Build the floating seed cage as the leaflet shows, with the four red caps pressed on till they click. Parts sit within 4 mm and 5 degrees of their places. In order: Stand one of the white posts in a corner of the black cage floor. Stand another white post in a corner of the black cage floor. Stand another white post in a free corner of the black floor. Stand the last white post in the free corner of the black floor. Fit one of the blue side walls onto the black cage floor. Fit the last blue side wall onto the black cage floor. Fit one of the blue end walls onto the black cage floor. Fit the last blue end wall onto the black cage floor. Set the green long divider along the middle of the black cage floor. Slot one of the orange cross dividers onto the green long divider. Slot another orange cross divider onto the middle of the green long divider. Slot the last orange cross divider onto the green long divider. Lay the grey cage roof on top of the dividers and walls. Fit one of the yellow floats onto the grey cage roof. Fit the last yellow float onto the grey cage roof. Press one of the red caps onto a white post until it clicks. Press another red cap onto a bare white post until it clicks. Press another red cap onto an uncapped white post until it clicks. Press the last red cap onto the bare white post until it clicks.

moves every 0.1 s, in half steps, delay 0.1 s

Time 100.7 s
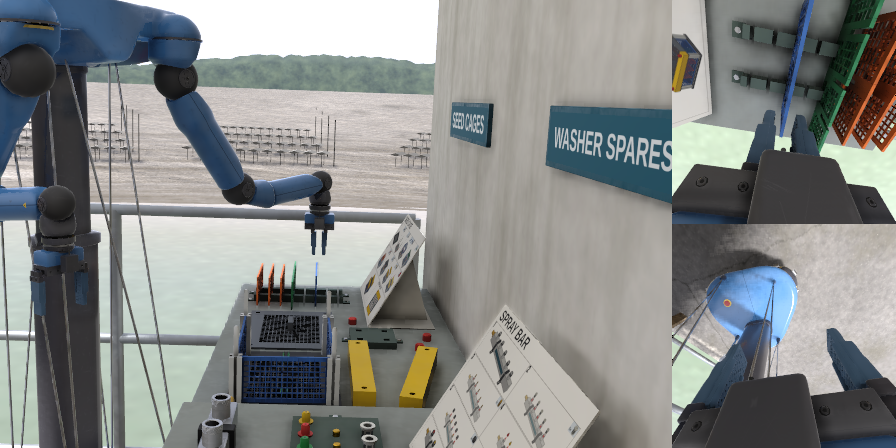C509 R351616630501600500445500417094e287558674 L489622820500600500400500498022e433564766

hold
hold
hold
hold
hold
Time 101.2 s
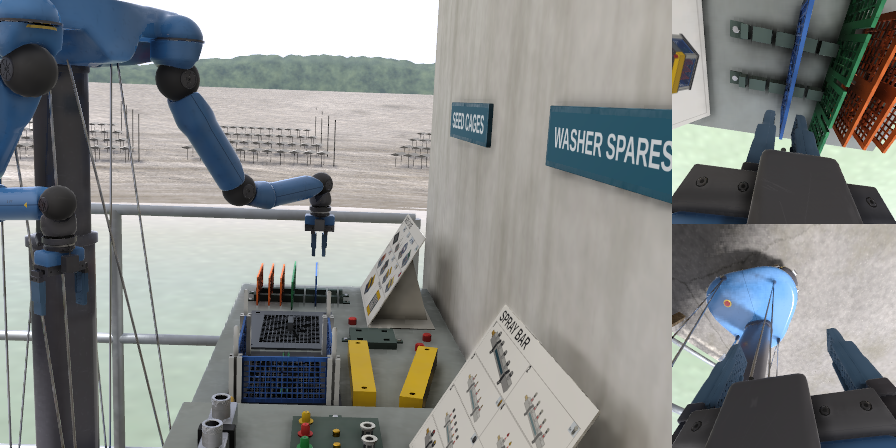C509 R353616630500600500445500417094e285558674 L490624821499600500400499498022e431564766

L494504491 B500500500
L496518483
L499538471
L500554460
L497556456
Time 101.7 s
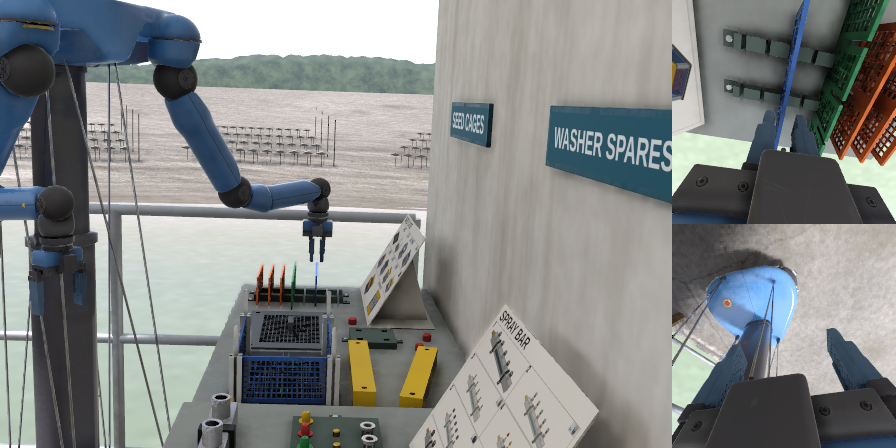C509 R352616630500600500445500417094e285558674 L488629816500600500400500498022e429566764

L496552457
L498544463
L499536471
L500524481
L501514491
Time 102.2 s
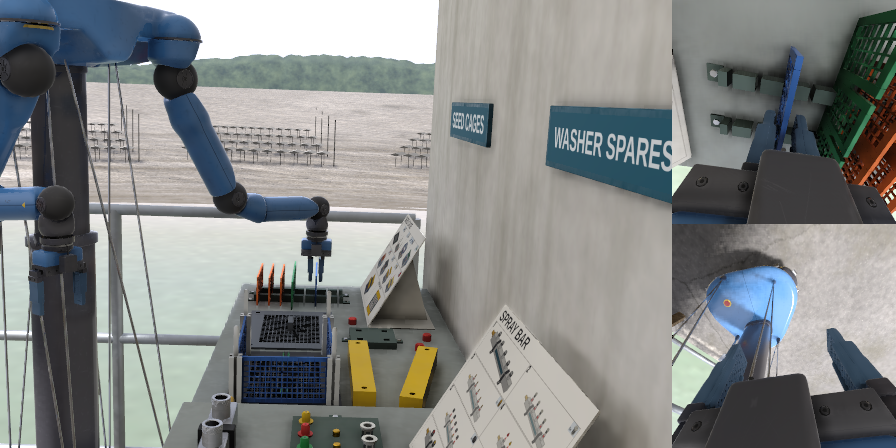C509 R352616630500600500445500417094e285558674 L488642806500600500400500498022e427569758

L502504497
hold
hold
hold
L500500500500500500478
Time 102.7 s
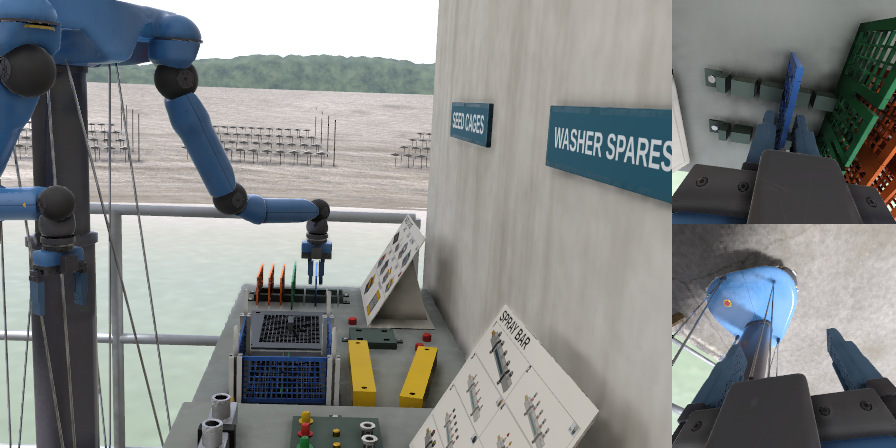C509 R352616630500600500445500417094e285558674 L488643805500600500400500498022e426570757

L502498501
L502488501
L502472501501500498500
L500450500
L498436499
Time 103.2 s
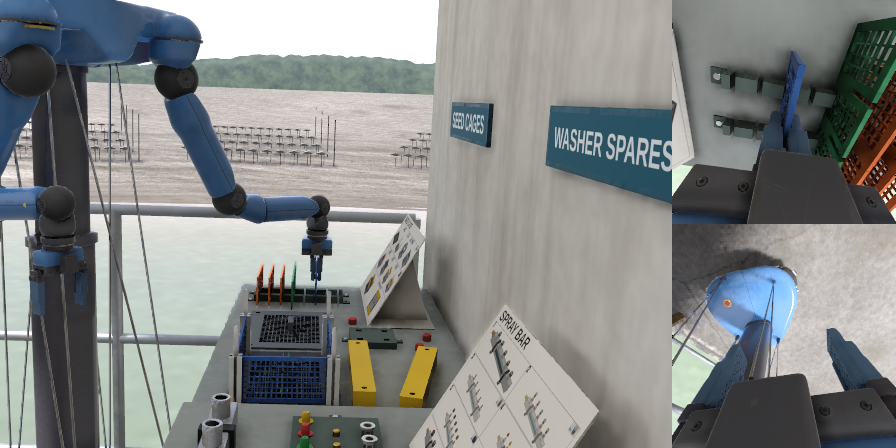C509 R352616630500600500445500417094e285558674 L489638805500600500400500498009e426570756

L498444499
L500464500
L500482500
L500496500
hold
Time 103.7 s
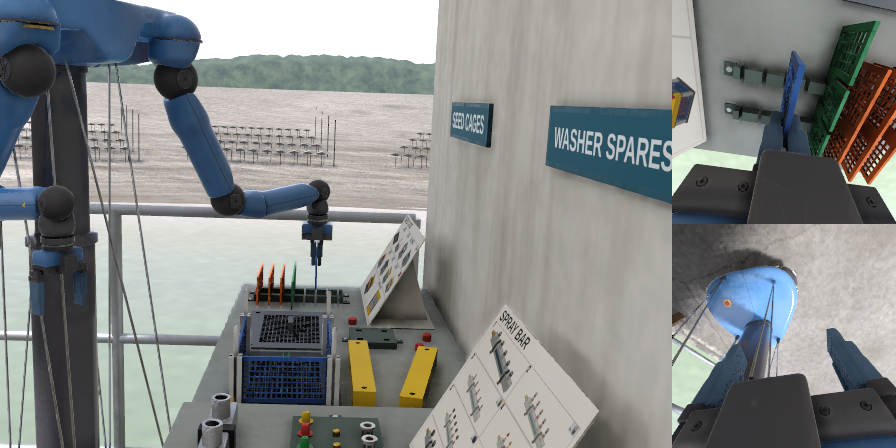C509 R352616630500600500445500417094e285558674 L488628805500600500400500498009e425570756

hold
L501494484500494500500
L502486463500486500500
L503478433500478500500
L505470411500470500500
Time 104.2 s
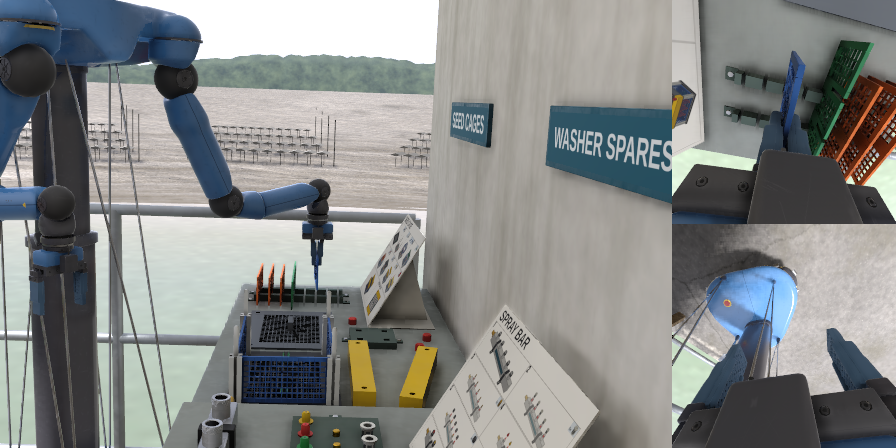C509 R352616630500600500445500417094e285558674 L489626800500600500400501491009e424571754

L504468398499466502500
L504468393499464502500
L502474392498462499500
L498478392498462499500
L496482391497462501500
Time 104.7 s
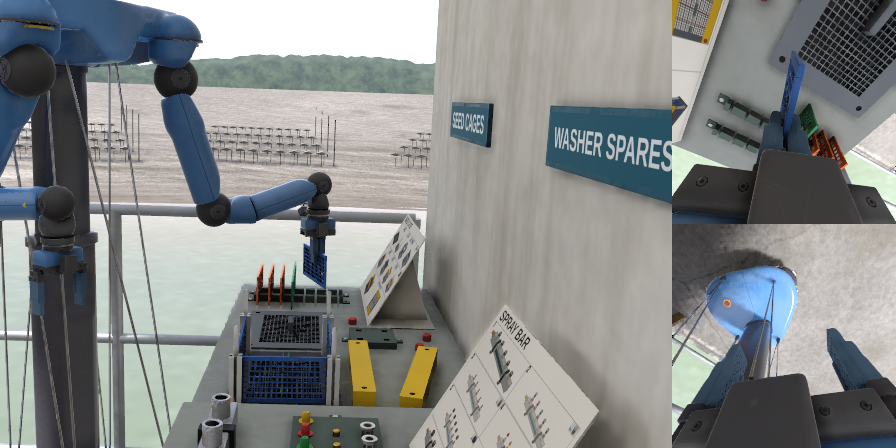C509 R352616630500600500445500417094e285558674 L489618771501600501409501458009e417576742

L495486390499462502500
L493492389500464500500
L488496388498464499500
L487496390497462501500
L489496391497462501500
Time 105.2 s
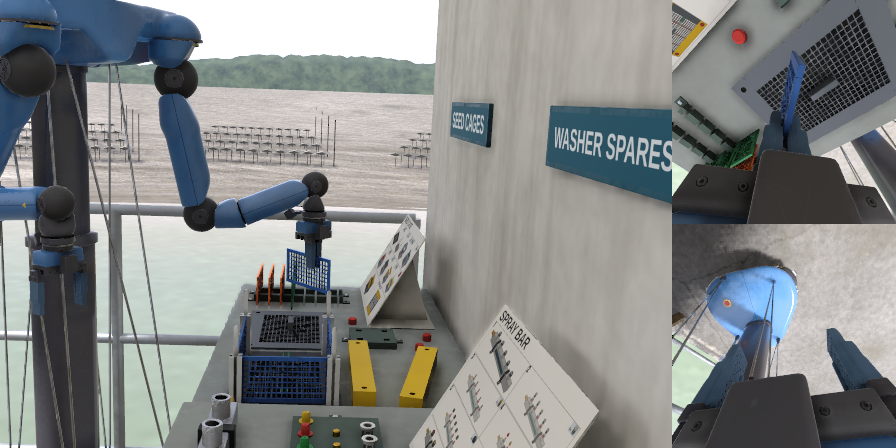C509 R352616630500600500445500417094e285558674 L487615740501600501429501429009e410578734

L489494391500462500500
L487494390500462500500
L487492390497462501500
L488490388497462501500
L488490388498462499500
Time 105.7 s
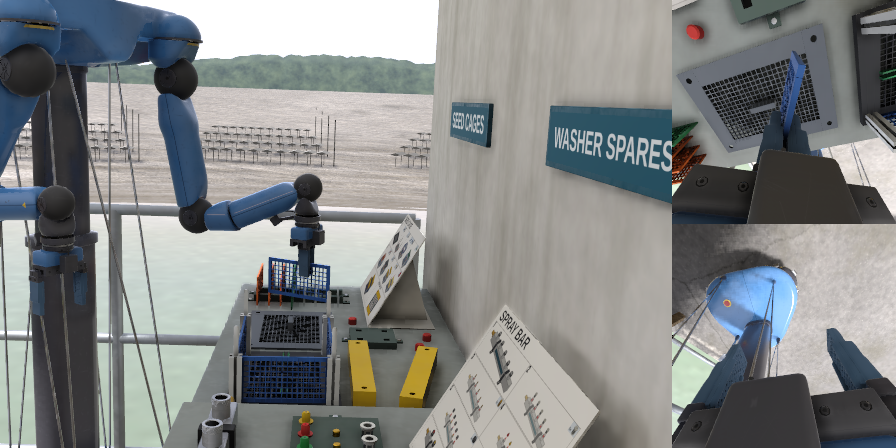C509 R352616630500600500445500417094e285558674 L483613710500600501460501409009e408578729

L488492388500462500500
L490492389499464502500
L493494391497464501500
L499496402498468499500
L501498420498474499500
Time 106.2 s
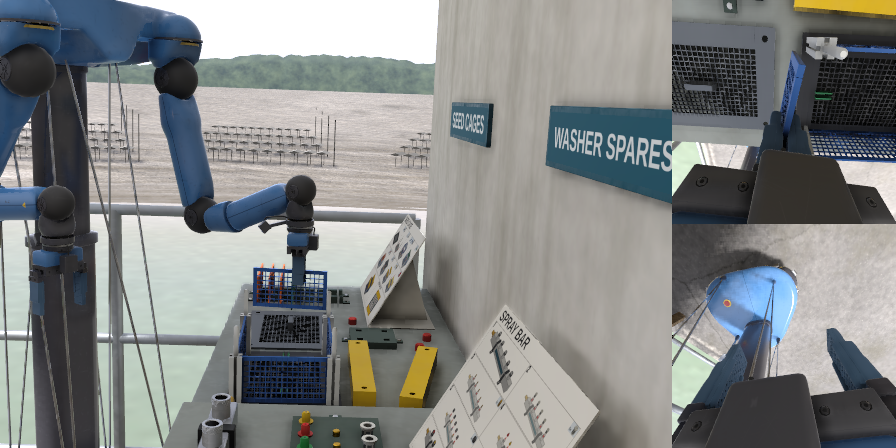C509 R352616630500600500445500417094e285558674 L480611680500600501493501400009e414576720

L500500448497482501500
L500500474499490502500
L502498489
hold
hold
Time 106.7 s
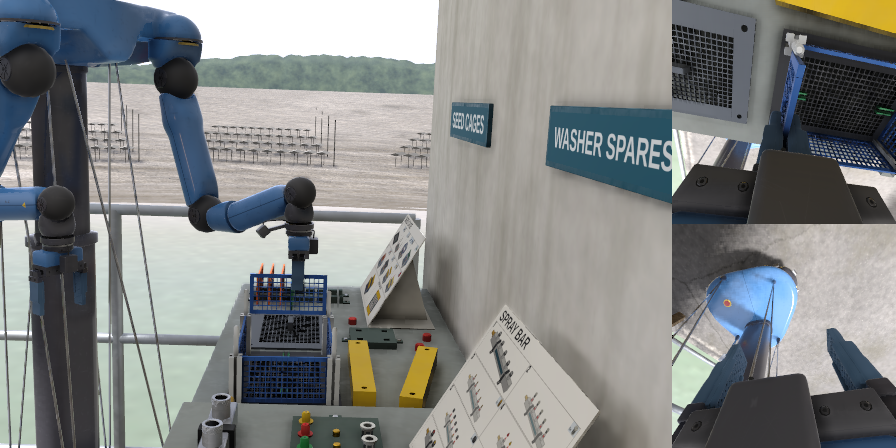C509 R352616630500600500445500417094e285558674 L480611670500600500505500400009e417575715

hold
L499502502
L497508501
L497510501
L500510500
L500510500
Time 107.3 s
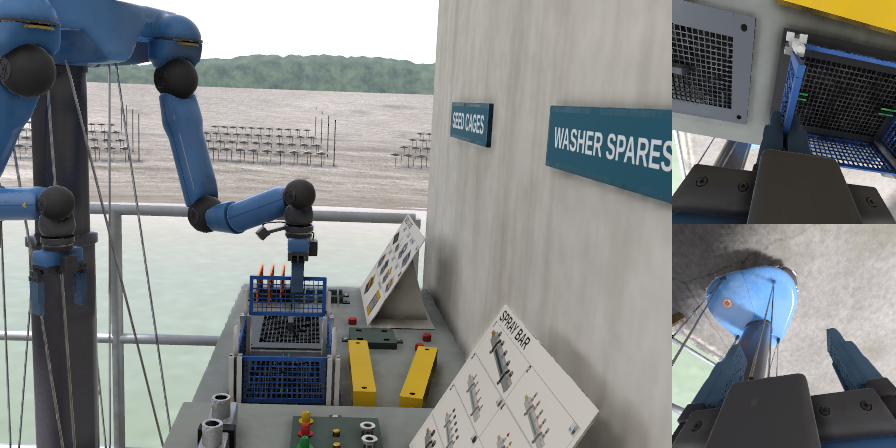C509 R352616630500600500445500417094e285558674 L480613670500600500505500400009e417575715

L500508500
L500504500
hold
hold
L500516500
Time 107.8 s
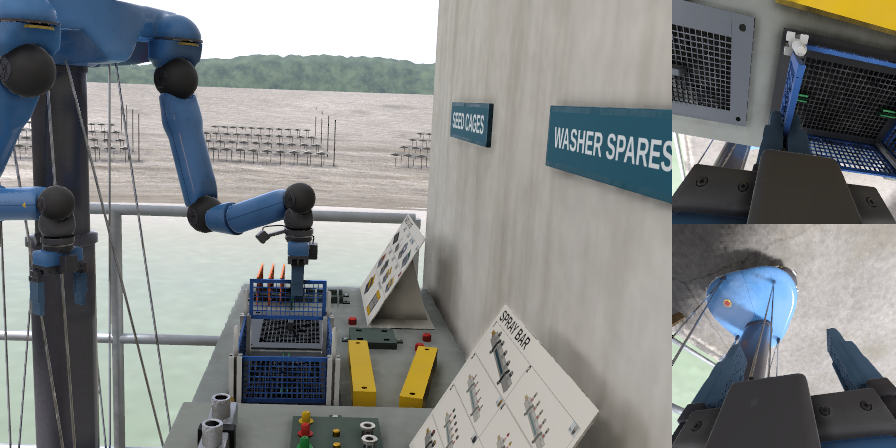C509 R352616630500600500445500417094e285558674 L480615670500600500505500400009e417575715

L500536500
L500558500
L500574500
L499576502
L499568502
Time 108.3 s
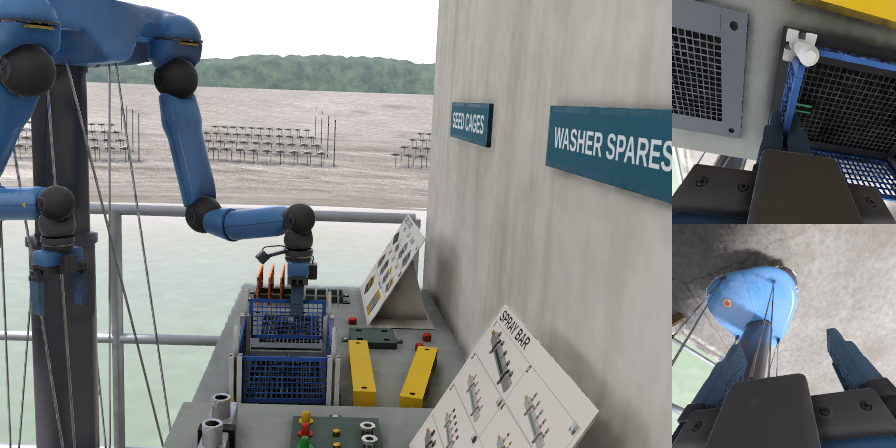C509 R352616630500600500445500417094e285558674 L480629670500600500505500400009e415575716

L500546500
L500522500
L500506500
hold
hold
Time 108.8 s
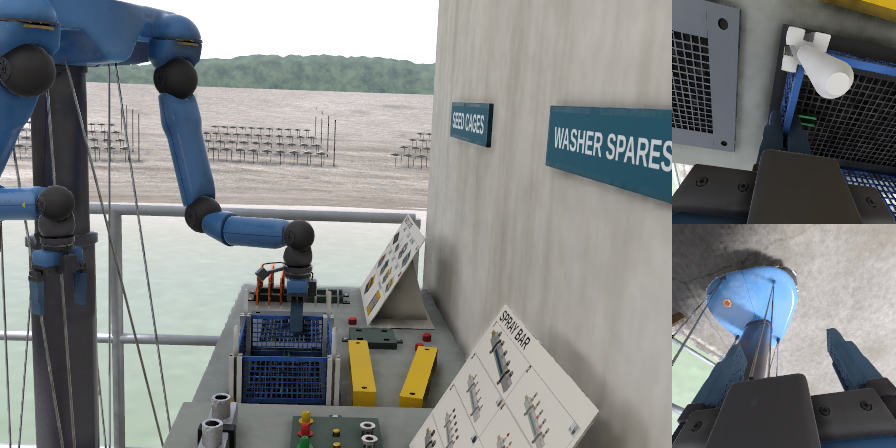C509 R352616630500600500445500417094e285558674 L480637670500600500505500400009e415576717

hold
L501500498
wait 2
L502500501
L500500500
hold
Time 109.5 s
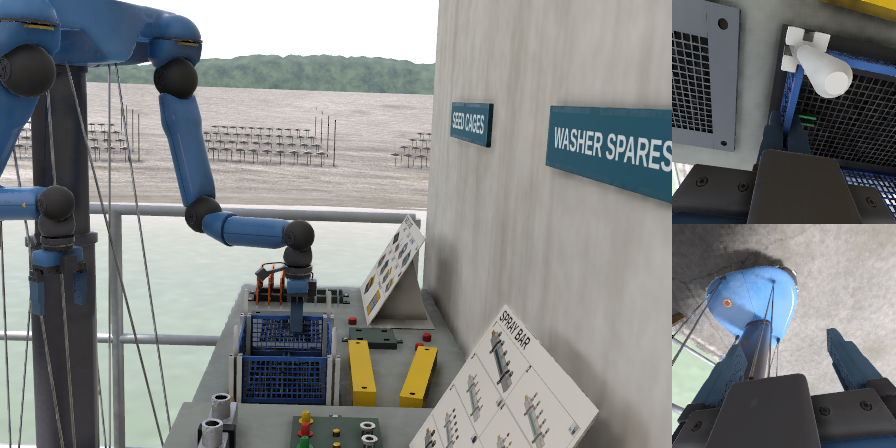C509 R352616630500600500445500417094e285558674 L480637670500600500505500400009e415576717

hold
hold
L500500500500500500513
hold
hold
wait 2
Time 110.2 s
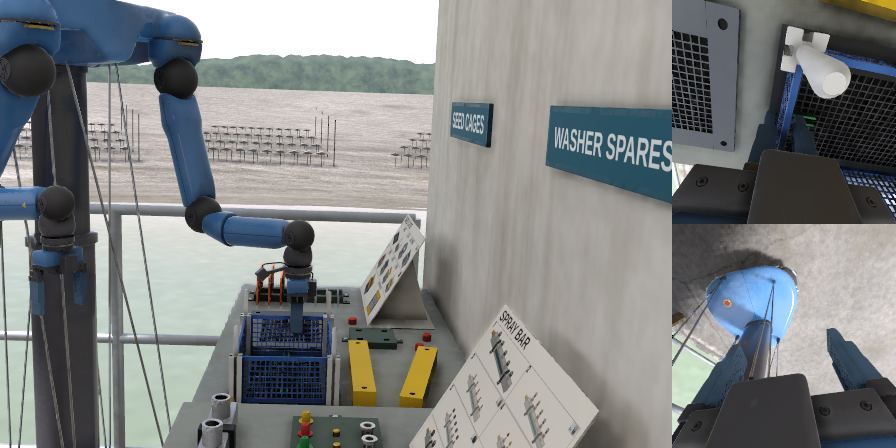C509 R352616630500600500445500417094e285558674 L480637670500600500505500400022e415576717

hold
L499486502
L499472502
L500458500
L500448504500502500500
L498444525500508500500
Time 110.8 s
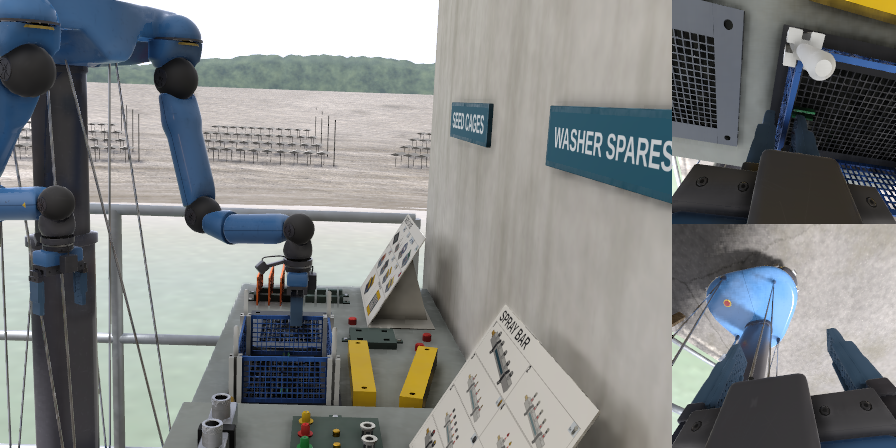C509 R352616630500600500445500417094e285558674 L480632670500600500505500400022e415576717

L497448550500514500500
L494462577500520500500
L491478599502524501500
L490488608502528501500
L492494609500528500500
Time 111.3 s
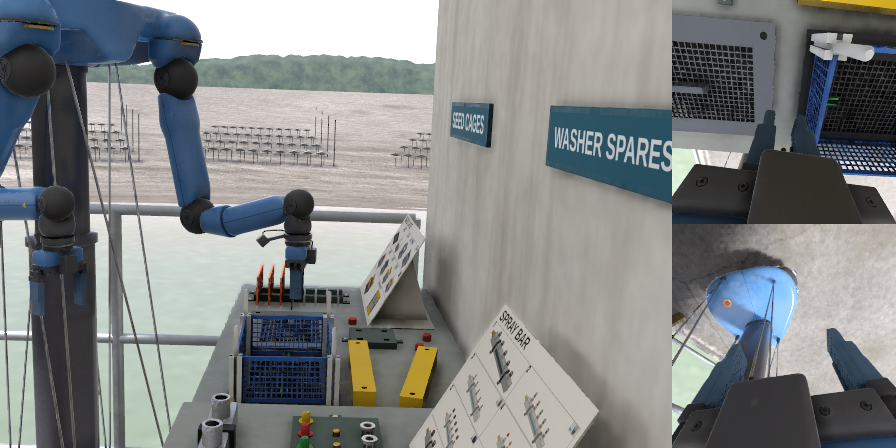C509 R352616630500600500445500417094e285558674 L479620687500600500490500401022e410578723

L492498609500528500500
L492500609503530499500
L493502607503530499500
L495504608502530501500
L494504610500530500500
